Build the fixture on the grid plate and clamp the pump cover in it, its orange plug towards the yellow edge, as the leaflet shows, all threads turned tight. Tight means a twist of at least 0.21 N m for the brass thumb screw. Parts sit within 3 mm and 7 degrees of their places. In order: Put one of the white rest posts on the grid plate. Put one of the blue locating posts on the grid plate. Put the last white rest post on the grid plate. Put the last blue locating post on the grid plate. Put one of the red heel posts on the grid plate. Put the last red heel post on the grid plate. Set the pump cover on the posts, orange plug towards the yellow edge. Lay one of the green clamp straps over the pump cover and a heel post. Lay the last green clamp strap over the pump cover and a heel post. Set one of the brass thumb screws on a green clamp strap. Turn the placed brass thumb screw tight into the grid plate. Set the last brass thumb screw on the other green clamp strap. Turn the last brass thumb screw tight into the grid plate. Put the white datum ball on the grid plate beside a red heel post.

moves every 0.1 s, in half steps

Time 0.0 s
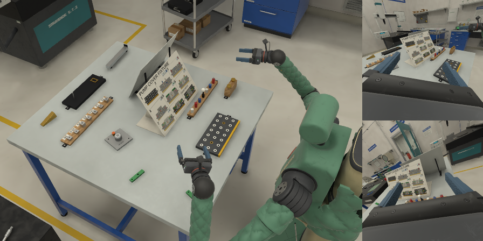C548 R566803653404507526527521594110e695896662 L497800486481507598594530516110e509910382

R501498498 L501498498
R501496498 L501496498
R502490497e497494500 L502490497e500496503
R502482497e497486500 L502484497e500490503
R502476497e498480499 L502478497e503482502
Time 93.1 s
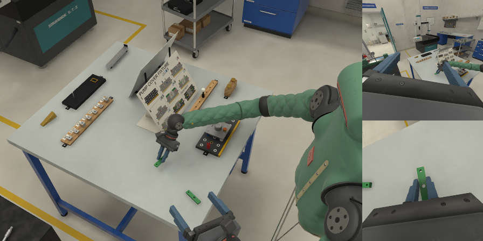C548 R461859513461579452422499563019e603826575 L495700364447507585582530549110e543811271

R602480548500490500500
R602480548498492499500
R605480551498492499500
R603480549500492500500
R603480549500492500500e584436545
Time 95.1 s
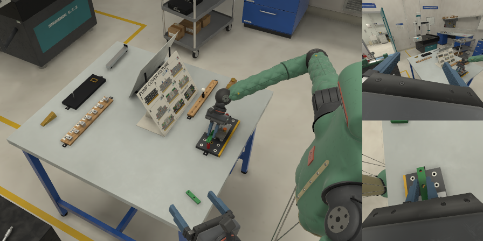C548 R524853544470579446412499548019e659778604 L495700364447507585582530549110e543811271

hold
hold
R501496496
hold
R501496496
hold
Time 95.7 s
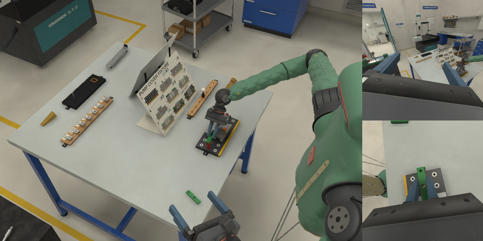C548 R523853543470579446412499548019e659779604 L495700364447507585582530549110e543811271

hold
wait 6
R506502499498500499500
R506508499
R504510498
R503510500
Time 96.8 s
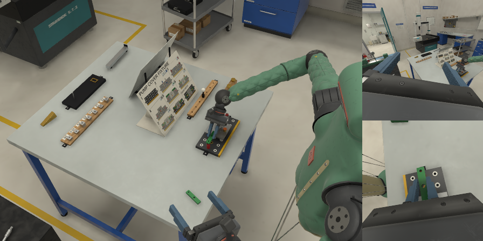C548 R524854544470579446412500548019e659780603 L495700364447507585582530549110e543811271

R503512500
R502514497
R502508497
hold
hold
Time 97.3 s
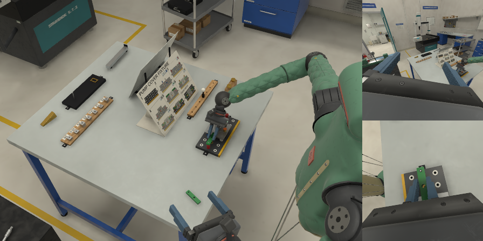C548 R524857544470578446412500548019e659782603 L495700364447507585582530549110e543811271

hold
R503500500501500498514
hold
hold
hold
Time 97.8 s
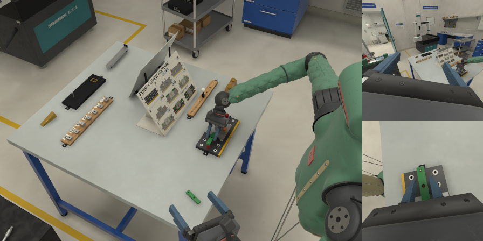C548 R524858544471579446412501548033e658782603 L494700364447507585582530549110e543811271

hold
hold
hold
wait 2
R501478496
R498460486500502500507
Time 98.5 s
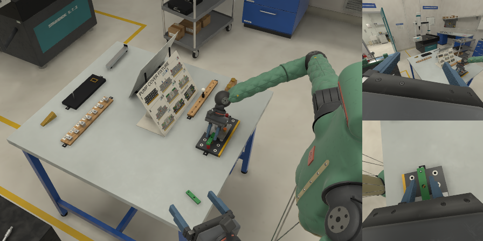C548 R523855543471579446413501548033e658781603 L495700364447507585582530549110e543811271

R487462455500506500500
R477476419500510500517
R470488401500512500500e461578475
R468500400503512500511e458598463
R467506396502512501500
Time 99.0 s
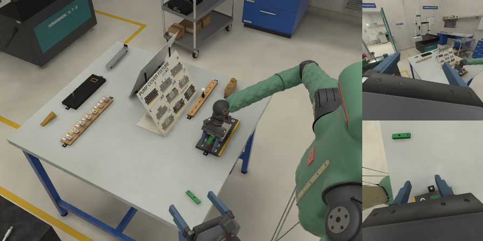C548 R516852521466580450418500557061e651792599 L494700364447507585582530549110e543811271

R467506396500512500510
R470506398500512500500
R470506398502512501511
R470506398503512500500
R468506397501512498510
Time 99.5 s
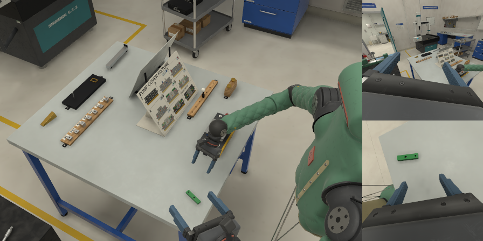C548 R508855496461580454424500565082e638819584 L495700364447507585582530549110e543811271

R468506400500512500500
R470506401500512500510e443590410
R471508407500512500500
R473512411502512501500
R480518434502510501500
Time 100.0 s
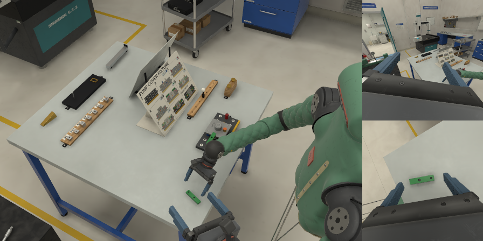C548 R499857469457581460432500573102e625841561 L494700364447507585582530549110e543810271

R491522463
R498518486500502500500
R501510498
R503504502
hold
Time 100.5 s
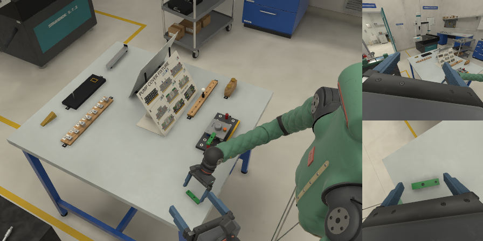C548 R498862464456581461434500575102e623845556 L495700364447507585582530549110e543810271

R502498501
hold
R502498501
hold
R502498504
R504500505
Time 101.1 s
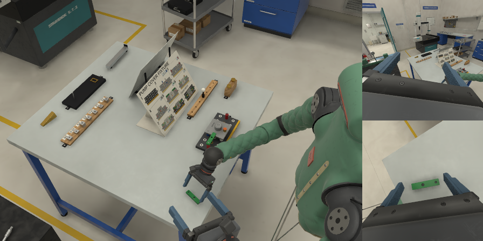C548 R497862464456581461433500575102e623845556 L494700363447507585582530549110e543810271

hold
R503498502
hold
hold
R502508501
R500520503
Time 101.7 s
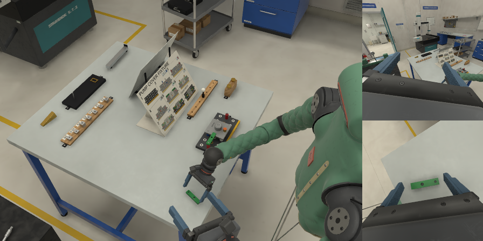C548 R498864464456581461434500575102e624845556 L494700363447507585582530549110e543810271

R500528503
R502530501
R503524500
R502518501
R502508501
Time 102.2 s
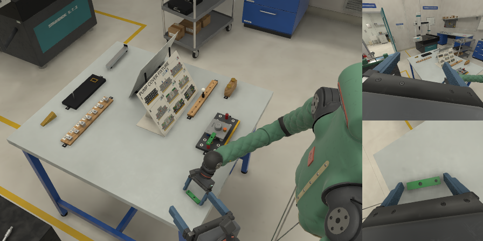C548 R497870465456581461433500575102e626846555 L495700363447507585582530549110e543810271

hold
R503498502
R503498502500500500460
R502498501500500500460
R502498501500500500460
R502498501500500500460
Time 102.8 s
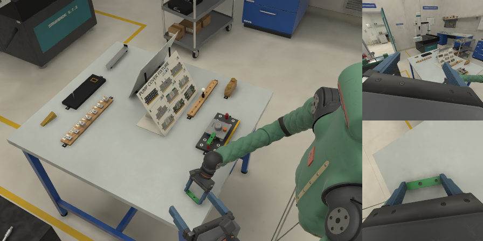C548 R497871465456581461433500575085e626846555 L494700363447507585582530549110e543810271

R503498502500500500490
R502498501500500500490
R502498501500500500490
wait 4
R505476509500504500500
R511456521500510500500
R529454550500518500500
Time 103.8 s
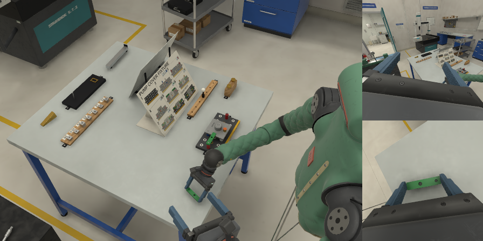C548 R498866467455581463436500577085e626845556 L494700363447507585582530549110e543810271

R545460580500526500500
R552466596499530502500
R554476597499530502500
R554480600500530500500e584464529
R553480601501530498500e583462526
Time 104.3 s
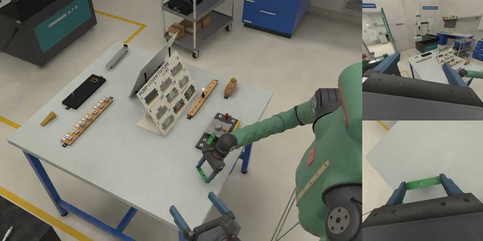C548 R511858491447581475458501591085e648836566 L495700364447507585582530549110e543811271

R550480602500530500500
R549480601500530500500
R549480603502530501500
R546478604503530500500
R545480605501530498500
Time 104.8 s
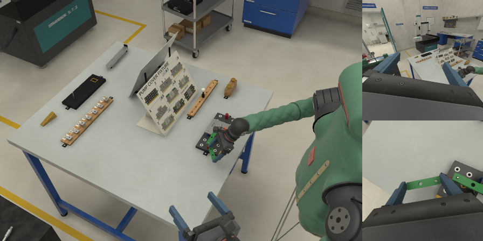C548 R524853518442581491485500599085e671823572 L495700364447507585582530549110e543811272

R544480607500532500500
R539480606502530501500
R539478611502530501500e553476490
R536478611500532500500e545480491
R534480610501532498500
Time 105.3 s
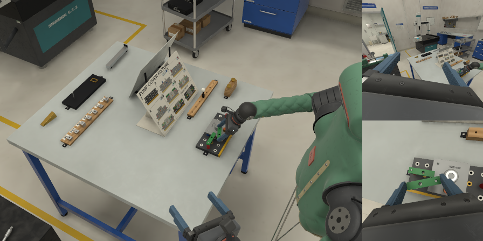C548 R533848545441581505510501600085e689814571 L495700364447507585582530549110e543811272

R534480607501530498500
R533480611502532501500
R533488611502532501500e522502481
R532500603501530498500
R527522584501526498500
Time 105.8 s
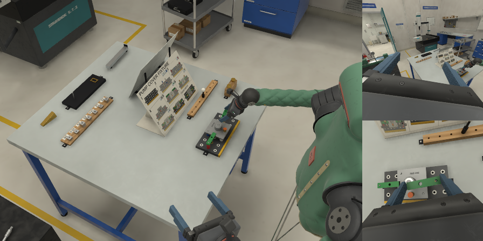C548 R542844577446581523540500592085e697813566 L495700364447507585582530549110e543811271

R517538551502520501500
R507534523502512501500
R504520505
R502510497
R502508497
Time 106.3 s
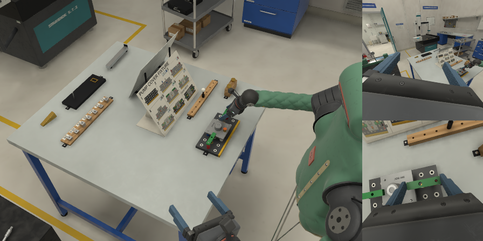C548 R544852584449581529549500587085e698818561 L494700364447507585582530549110e543811272

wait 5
R501496498
hold
hold
hold
R502504497
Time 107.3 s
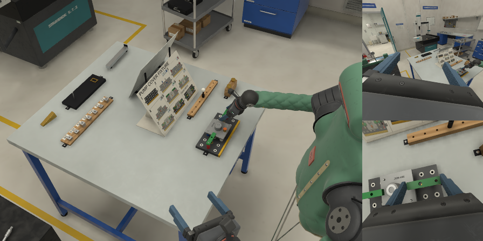C548 R544853584449581528549500587085e698818560 L495700364447507585582530549110e543811272

R504510498
R503512500e496500505
R503512500e496500505
R501514498
R501516498
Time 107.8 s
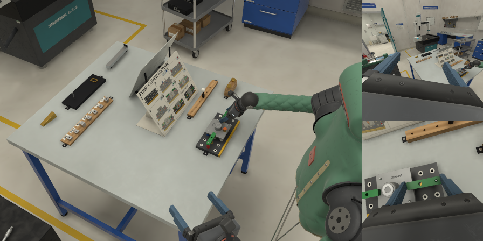C548 R544856584449581529549500587085e698819560 L495700364447507585582530549110e543811271

hold
hold
R503502500
hold
R503502500498500499511
hold
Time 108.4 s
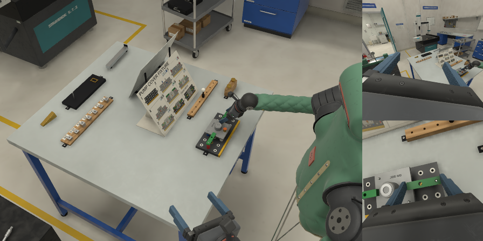C548 R544857584449581528548500587085e698819559 L495700364447507585582530549110e543811271

hold
R503500500500500500500
hold
hold
R501480498
R503464502501496498500
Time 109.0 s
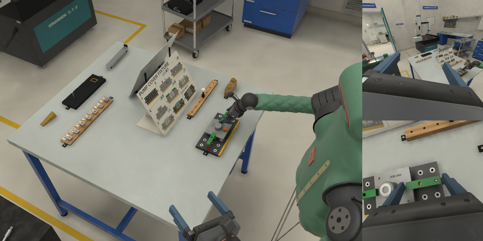C548 R544857584449581528549500587096e698819560 L495700364447507585582530549110e543811271

R507466518500486493497
R508474536503476487500
R509482547502470484495
R513488553501468483490e489408577
R513490555501466483500
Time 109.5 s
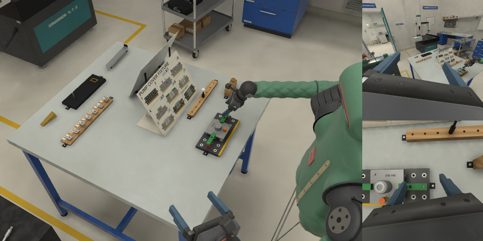C548 R546851593454586519528494596083e698801575 L495700364447507585582530549110e543811272

R511490554502466484494
R513492553503468482500
R514490554503468482494
R515490552503468482500e475452539
R514492551503468482494e474484523
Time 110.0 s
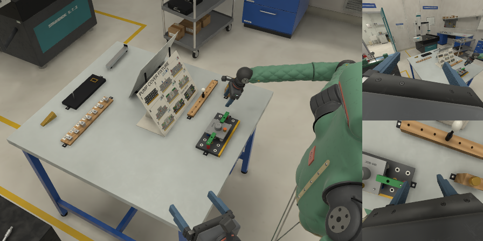C548 R549849609464593508495490599071e693783588 L495700364447507585582530549110e543811271

R513490553502468484500e470486522
R514490554502468484495
R516490555503468482500
R514490554503468482494
R514490554503468482500e460484525
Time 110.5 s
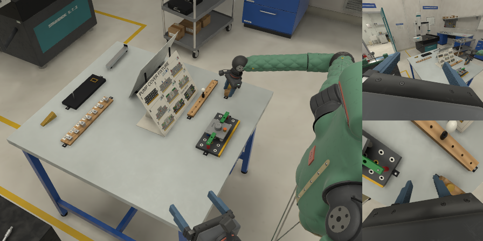C548 R552848622476597502467490594054e686775595 L495700364447507585582530549110e543811272

R515490552503468482494e463496519
R516490555503468482500
R514490557503468482496
R515494552503470482500
R513496548502470484500
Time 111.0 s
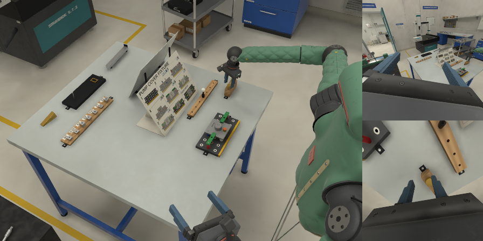C548 R555847638492600499439496579044e678769601 L495700364447507585582530549110e543811272

R510504536501478488500
R507512520500486493500
R506512505502494497500
R503506500
R502502497
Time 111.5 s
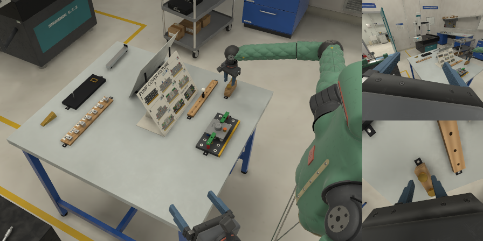C548 R557850645500600500428500569044e673765604 L495700364447507585582530549110e543811271

R501498496500500500500
hold
R501496498
R501498498
R501510498
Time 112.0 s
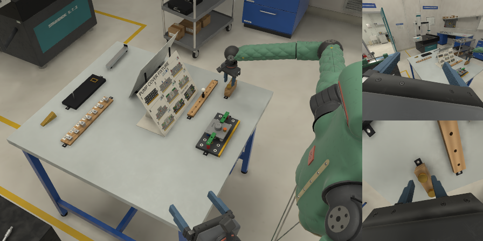C548 R557850645500600500428500569044e673765604 L495700364447507585582530549110e543811271

R503524500
R503530500
R502526497
R502514497
hold
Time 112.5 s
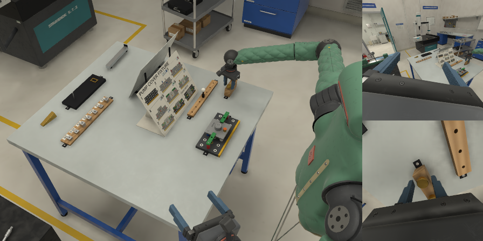C548 R557858645500600500428500569044e671765605 L495700364447507585582530549110e543811271

hold
R502496497500500500460
R502496497500500500460
R502496497500500500460
R502496497500500500473
hold
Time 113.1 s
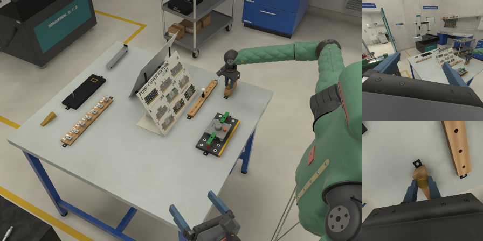C548 R557858645500600500428500569027e671765605 L495700364447507585582530549110e543811271

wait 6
R501494496
hold
hold
R502476497
R502456497
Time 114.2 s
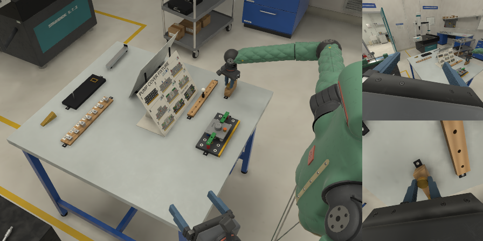C548 R557855645500600500428500570027e672765604 L495700364447507585582530548110e543811271

R502444497
R501438496
R499436492500494500500
R497442480500486500500
R489456456500474500500
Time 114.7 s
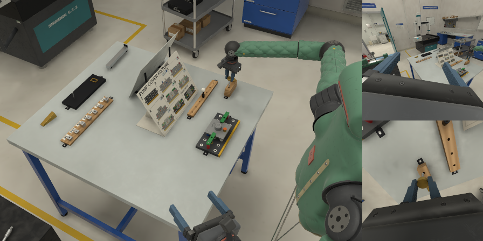C548 R557841643500600500425500566027e675766603 L495700364447507585582530549110e543811271

R480470434500466500500e493514500
R476480423500462500500e490514500
R475488420500462500500
R477492419500462500500
R478494420498462499500
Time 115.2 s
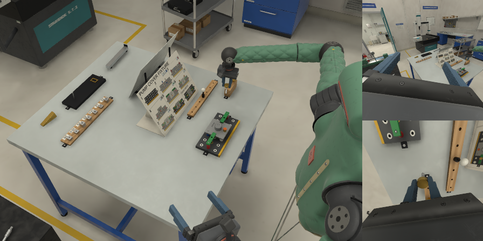C548 R550837624500600501407500537027e674767603 L495700364447507585582530549110e543811272

R477492419497462500500
R475492418499462502500
R475492418500460500500
R475492420500462500500
R477492419499462502500e453458522
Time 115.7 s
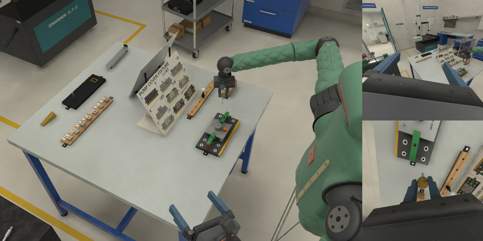C548 R543836602500600501400500501027e668762606 L495700364447507585582530549110e543811271

R477494419499462502500
R475492418500460500500
R477492419498460499500
R478492420497462500500
R477492419499462502500
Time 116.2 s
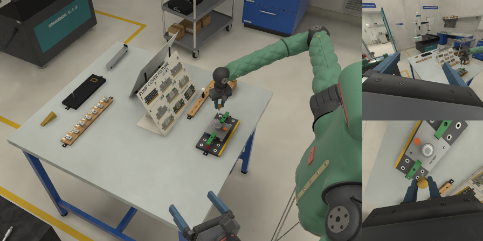C548 R537836581500600500406500465027e655750611 L494700364447507585582530549110e543811271

R475492420500462500500
R477492422500462500500
R477492419500462500500e386400511
R477494419499462502500e383408501
R477498422499464502500e372396492
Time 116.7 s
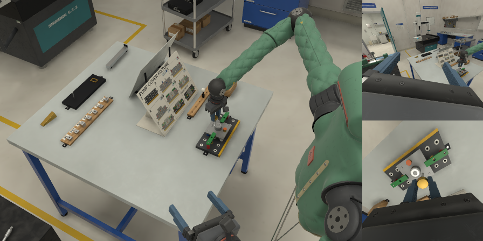C548 R529835557500600500427500431027e630727615 L494700364447507585582530549110e543811271

R479500429500464500500e367400483
R484510442500468500500
R491522460498476499500
R496522479497486500500
R502516494e454482487
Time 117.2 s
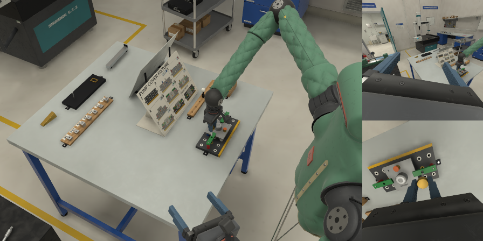C548 R525840546500600500444500417027e606712611 L494700364447507585582530549110e543810271

R504508501
hold
hold
hold
hold
hold
